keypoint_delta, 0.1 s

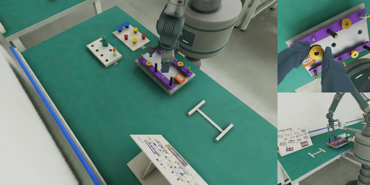R 95 679 598, 1 98 20, 4 -20 98, 29. Base. Camera 1652, -3 84 54, 100 3 0

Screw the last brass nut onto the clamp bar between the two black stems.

R501503500501495527499506471 B500500500
